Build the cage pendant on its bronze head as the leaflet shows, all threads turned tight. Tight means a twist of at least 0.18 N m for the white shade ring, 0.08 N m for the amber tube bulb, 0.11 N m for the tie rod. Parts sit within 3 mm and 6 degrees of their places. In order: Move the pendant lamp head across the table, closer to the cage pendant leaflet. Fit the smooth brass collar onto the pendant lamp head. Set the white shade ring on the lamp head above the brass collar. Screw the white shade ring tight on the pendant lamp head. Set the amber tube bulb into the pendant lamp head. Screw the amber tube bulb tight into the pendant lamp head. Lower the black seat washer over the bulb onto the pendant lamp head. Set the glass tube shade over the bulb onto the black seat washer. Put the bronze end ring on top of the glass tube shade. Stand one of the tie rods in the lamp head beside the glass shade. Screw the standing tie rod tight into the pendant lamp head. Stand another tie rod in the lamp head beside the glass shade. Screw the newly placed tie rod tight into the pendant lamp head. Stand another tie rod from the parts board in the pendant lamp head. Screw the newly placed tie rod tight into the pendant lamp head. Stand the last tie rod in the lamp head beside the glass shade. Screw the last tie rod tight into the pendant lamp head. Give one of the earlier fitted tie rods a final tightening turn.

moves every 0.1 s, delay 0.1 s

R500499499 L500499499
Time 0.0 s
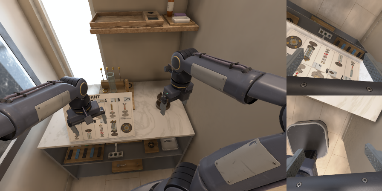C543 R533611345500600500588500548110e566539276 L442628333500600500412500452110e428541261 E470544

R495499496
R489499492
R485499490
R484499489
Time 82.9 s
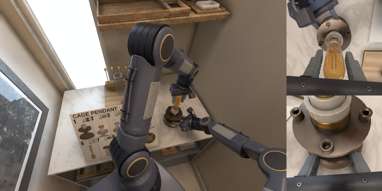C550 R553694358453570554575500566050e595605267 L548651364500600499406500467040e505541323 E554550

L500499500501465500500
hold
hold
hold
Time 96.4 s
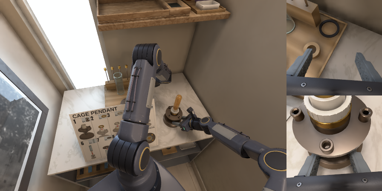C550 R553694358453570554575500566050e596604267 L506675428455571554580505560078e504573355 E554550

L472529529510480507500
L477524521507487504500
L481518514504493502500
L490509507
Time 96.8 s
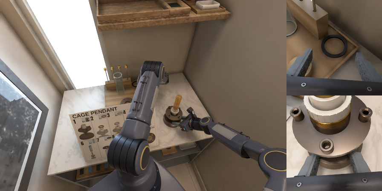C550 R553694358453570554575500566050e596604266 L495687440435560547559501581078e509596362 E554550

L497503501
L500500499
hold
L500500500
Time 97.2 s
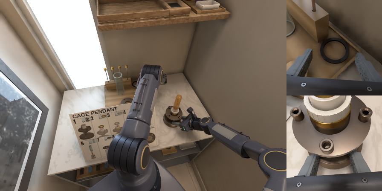C550 R553694358453570554575500566050e596604267 L492690443434559546557500582078e509601363 E554550

L496504503
L491508507
L486511509
L484512509
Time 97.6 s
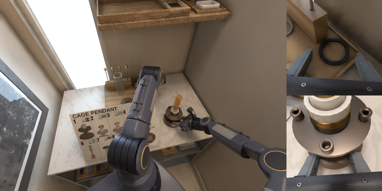C550 R553694358453570554575500566050e596604267 L491692444434559546557500582078e508604364 E554550

L487510508
L491507505
L496503502
L498500500
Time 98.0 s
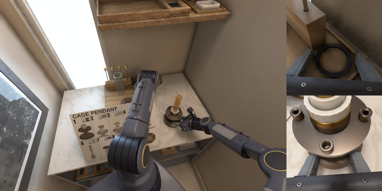C550 R553694358453570554575500566050e596604266 L485697448434559546557500582078e506610365 E554550

hold
hold
L500499499500500501497
L500499499500500501496
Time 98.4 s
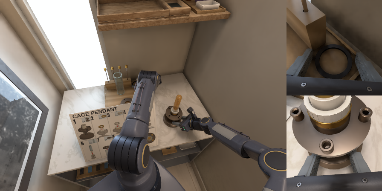C550 R553694358453570554575500566050e596604267 L485697449434559546557500582078e505610365 E554550

hold
hold
L500499499500500500497
hold
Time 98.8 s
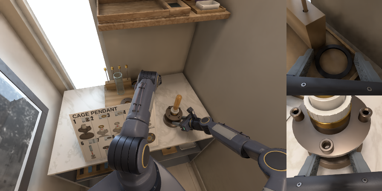C550 R553694358453570554575500566050e596604267 L485697449433558546557500582071e506611365 E554550

L500499499500500500497
hold
L500499499500500500497
hold
L500497499
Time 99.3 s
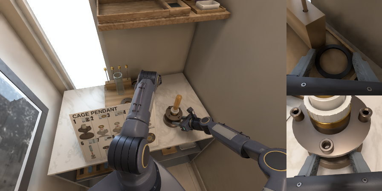C550 R553694358453570554575500566050e596604267 L485697449433558546557501582067e506611365 E554550

R500504498 L500488499
R500501498 L501476499
R500498498 L502468497
R501495497 L504462495e494467496
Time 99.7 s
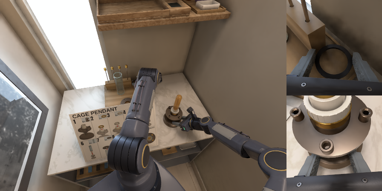C550 R553693358453571553575500566050e595603266 L485689448433558546557501582067e505603364 E554550

R506493491 L512455490e499462493
R513491483 L519451485500501500500e504458489
R520487476 L525449481500502500500e505457486
R525481472 L525452478500502500500
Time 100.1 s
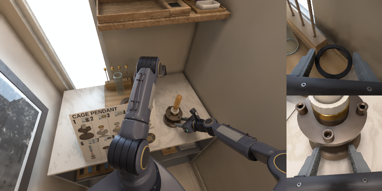C550 R557691353453571553575500566050e598600263 L491671443434558547559500581067e505589361 E554550

R528474468 L526458474500505500500
R532467465 L528461470500509500500
R532464464 L528468465500513500500
R532465464 L528474462500515500500
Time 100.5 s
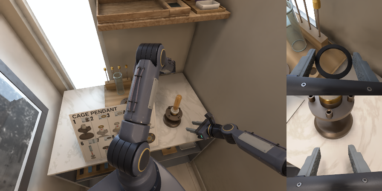C550 R569678339453571553575500566050e608589250 L503653432440558554567500574067e506569352 E554550

R530477466e513480465 L529479460500517500500
R525493472e511493475 L529482459500518500500
R512509486 L529484459499519500500
R500518499 L530484458499519500500
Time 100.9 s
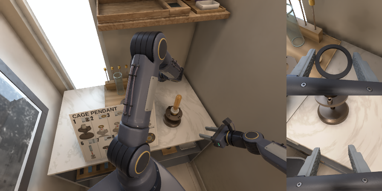C550 R581671326453571553575500566050e614581235 L515644414456558568584500554067e503553340 E554550

R496514503 L528485459500518500500
L529485458500519500500
L529484457500519500500
L529484457500519500500
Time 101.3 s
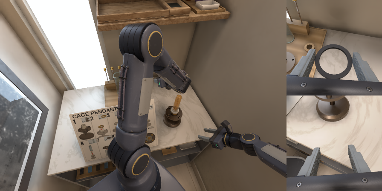C550 R580676327453571553575500566050e615585236 L528638396478559578596500527067e497543329 E554550

L529484457500519500500
L529485457500518500500
L530487456499519500500
L528491459499518500500
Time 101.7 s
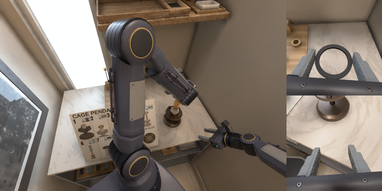C550 R580676327453571553575500566050e615585236 L541631377501559581600500499067e491538321 E554550

L520500470500513500500
L513508480500508500500
L506508490500504500500
hold
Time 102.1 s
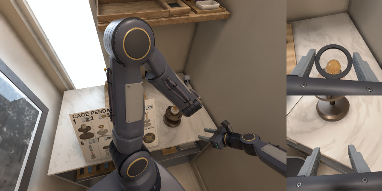C550 R580676327453571553575500566050e615585236 L548632365515559579598501482067e490536318 E554550

hold
hold
hold
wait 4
L499509500e507505509
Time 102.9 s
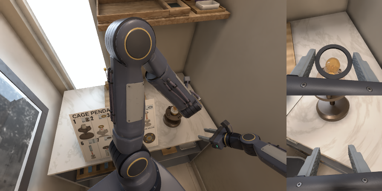C550 R580676327453571553575500566050e615585236 L548632365515559579598500481067e491536319 E554550

L499520500
L499530499
L499537499
L499544499
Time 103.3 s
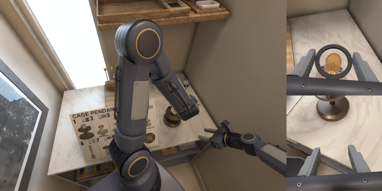C550 R580676327453571553575500566050e615585236 L548640366515559579598500481067e497540324 E554550

L499546499
L499545499
L500539498
L499532498
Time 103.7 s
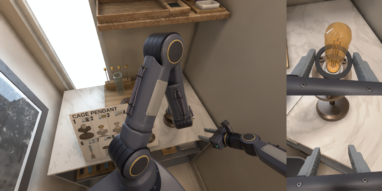C550 R580676327453571553575500566050e615585236 L548662365515559579598501481067e518557337 E554550

L499521499
L499511499
hold
hold
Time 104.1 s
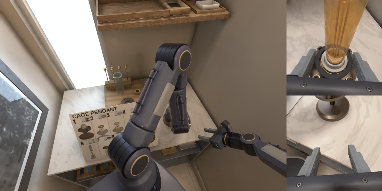C550 R580676327453571553575500566050e615585236 L548671365515559579598500481067e523562340 E554550

hold
L500502499
L501505500500499499500
L500509500
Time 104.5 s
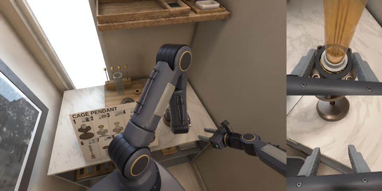C550 R580676327453571553575500566050e615585236 L548671365515559579598500481067e523563340 E554550

L500511499500500500500
L499510499
L499508499
hold
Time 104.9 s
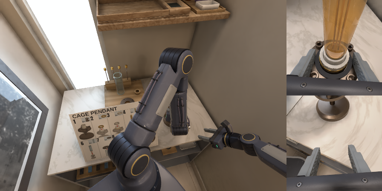C550 R580676327453571553575500566050e615585236 L548676365515559579598500482067e526567342 E554550

L500501499
hold
hold
L499499499500500500511
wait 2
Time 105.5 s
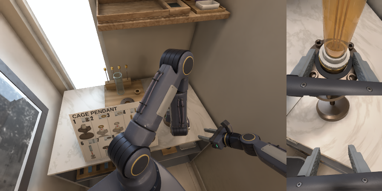C550 R580676327453571553575500566050e615585236 L548677365515559579598500482067e527569342 E554550

hold
L500498499
L499489494
L498479489
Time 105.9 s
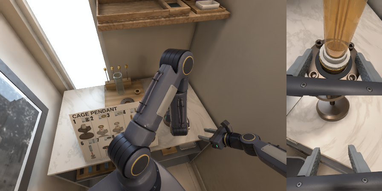C550 R580676327453571553575500566050e615585236 L548676365515559579598500482078e526567341 E554550

L497473486
L497469485e483474487
L498458489
L499448494
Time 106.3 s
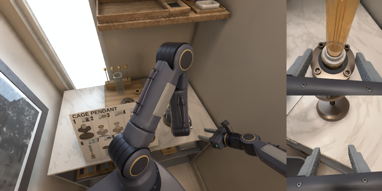C550 R580676327453571553575500566050e615585236 L547666360515559579598500482078e521559337 E554550

L498443496
L495442499499499500500
L485446505497496500500
L474454512495494501492
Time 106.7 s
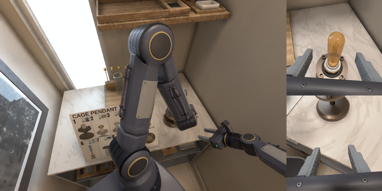C550 R580676327453571553575500566050e615585236 L546642359514559579598500482078e499540324 E554550

L462472520492491501500
L454488526490488501500
L451500528489488500500
L451506528489488500500
